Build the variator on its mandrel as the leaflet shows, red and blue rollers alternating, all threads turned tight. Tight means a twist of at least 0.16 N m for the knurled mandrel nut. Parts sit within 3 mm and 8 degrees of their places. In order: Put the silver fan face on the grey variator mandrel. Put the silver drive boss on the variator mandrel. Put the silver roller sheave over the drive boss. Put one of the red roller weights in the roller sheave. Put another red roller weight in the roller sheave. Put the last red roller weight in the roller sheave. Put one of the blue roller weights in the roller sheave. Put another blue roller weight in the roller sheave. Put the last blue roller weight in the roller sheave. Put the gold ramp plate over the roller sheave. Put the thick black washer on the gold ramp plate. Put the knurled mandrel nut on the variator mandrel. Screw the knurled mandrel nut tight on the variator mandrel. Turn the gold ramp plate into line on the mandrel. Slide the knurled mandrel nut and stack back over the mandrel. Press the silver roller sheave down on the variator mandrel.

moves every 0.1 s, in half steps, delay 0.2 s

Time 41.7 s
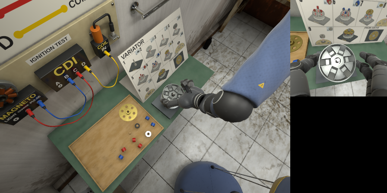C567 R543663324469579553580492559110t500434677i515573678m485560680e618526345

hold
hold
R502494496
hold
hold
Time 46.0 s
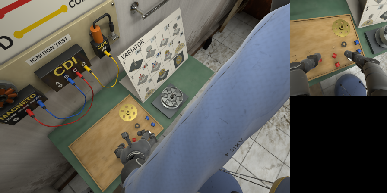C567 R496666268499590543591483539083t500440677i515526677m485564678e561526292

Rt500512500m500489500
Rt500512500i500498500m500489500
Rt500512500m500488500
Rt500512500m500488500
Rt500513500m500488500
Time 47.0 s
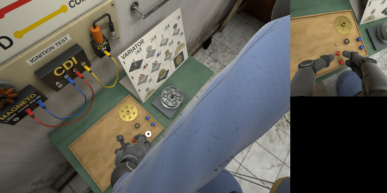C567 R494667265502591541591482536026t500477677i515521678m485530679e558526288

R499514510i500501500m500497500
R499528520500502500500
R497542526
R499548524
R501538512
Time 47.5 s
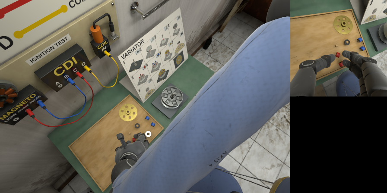C567 R494670268503591541592482536020t500478677i515520678m485522678e558528289

R500522504
hold
hold
hold
hold
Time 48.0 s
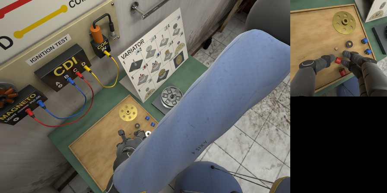C567 R494679272503591541592481535020t500478677i515520678m485521678e556534292

Rt500506500i500506500m500491498
Ri500508502m500490497
Ri500509502m500490497
Ri500509501m500490496
Rt500504499i500507500m500490496
Rt500505498i500507500
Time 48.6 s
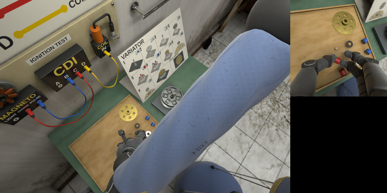C567 R494679272503591541592482535016t500482677i515527679m485513676e556534292

Rt500507497i500508500
Rt500509496i500508500
Rt500511496i500508500
Rt500511496i500508500
hold
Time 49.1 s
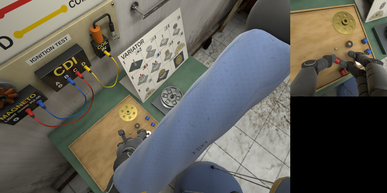C567 R494679272503591541592482535019t500482677i515537679m485512676e556534292

hold
R502478498
R504454500500498500500
R517428511500492498500e535446512
R534412528500484498500e556430529
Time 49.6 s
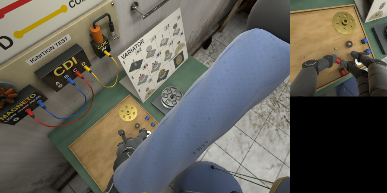C567 R494677272503591541592482535022t500485676i515546679m485514676e557533292

R557410547498480498500e579426554
R576426562498482496500e590438569
R584440573498482496500e598446574
R589450579498480496500e605454576
R593468581500480494500e607468578
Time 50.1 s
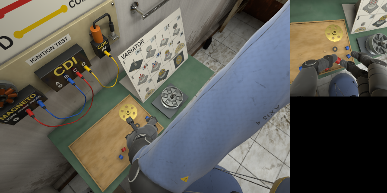C567 R505657281498592540586481548022t500485676i515546679m485514676e574515302

R595484579500482496500e605484578
R595502579500484496500e601498578
R588510575500488496500e594506573
R574518562500492496500e573514558
R559518549e557516547
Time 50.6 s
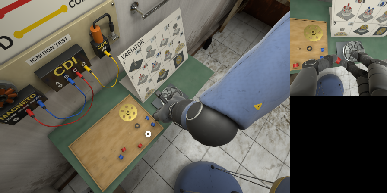C567 R530651303494592538575480563022t500485676i515546679m485514676e604507323

R540514530e536514532
R523508517e521512521
R510504505e509508512
Re504504506
hold
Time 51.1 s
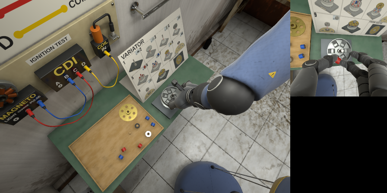C567 R544655315493593537573479566022t500485676i515546679m485514676e617509334

hold
hold
R500512498
R500528498
R500538498e488548527
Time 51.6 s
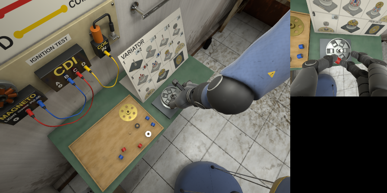C567 R545656315494593537573479565022t500485676i515546679m485514676e618510334

R498538498e492564539
R500532498e494552530
R500518496
R500504496
R500500496
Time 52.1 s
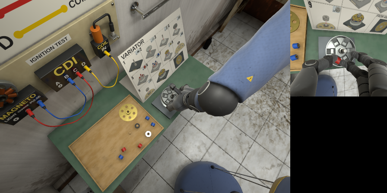C567 R544666316494593537573479565022t500485676i515546679m485514676e614520339

hold
hold
hold
hold
Rt500496500i500501499m500505499
Rt500494500m500504499
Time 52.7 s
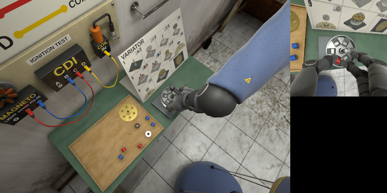C567 R544666316494593537573478565022t500485676i515546679m485514676e613521339

Rt500493500m500504499
Rt500497500m500504500
Rt500501500m500501501
Rt500504501m500498502
Rm500497501
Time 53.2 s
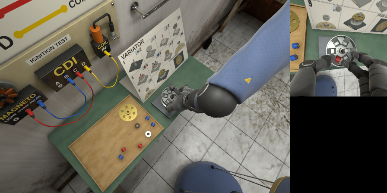C567 R544666316494593537573478565031t500479676i515547678m485519676e613521339

Rt500502500m500498501
hold
Rt500499500m500500501
Rt500499500
hold
R502492498t500496500i500496500m500503500
R502474498t500496500i500488500
R498454494500500504500i500488500m500503500
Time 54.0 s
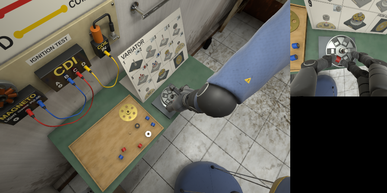C567 R544666315494593537573478565028t500482677i515547678m485517678e613521339

R479436475507500516500i500488500
R457430454512502527500i500487500e486456463
R430450428514506531500i500487500
R413480413514512529500t500501500i500499500
R405500409509518525500t500504499i500500499m500497499e371504413
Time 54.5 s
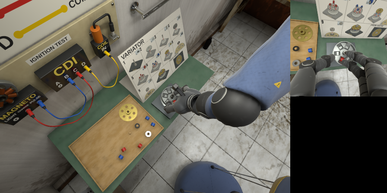C567 R538652310482589543576485563024t500478677i515530679m485520678e615513335

R405504411505524524500t500499500i500495500m500501500e376508405
R407506411499534518500t500499500i500493500m500501500e380520403
R411512415493544512500e390528406
R420516426486550507500t500499500e410510397
R430520438482554501500e432490392
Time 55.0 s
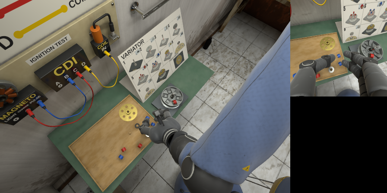C567 R512653286477582552591499542020t500479676i515522678m485520678e583513310

R439518447480554497500e446508425
R447516457478552495500e456542474
R450520461476552493500e460558494
R452522463476552493500e461544478
R452520461476552495500e465542478
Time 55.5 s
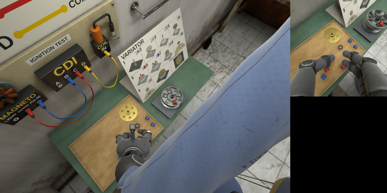C567 R495659271503590543600501493021t500478676i515521678m485521678e564517288

R454518459478550495500
R460516466480544495500
R468514474484536497500
R479510483488526499500
R487504489492516498500
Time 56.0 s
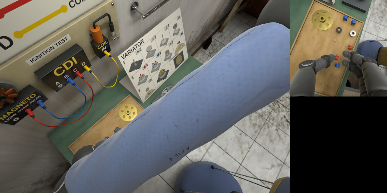C567 R483664262522596518586489450021t500478676i515521678m485521678e555530285

R496500494
hold
R500498498
hold
hold
hold
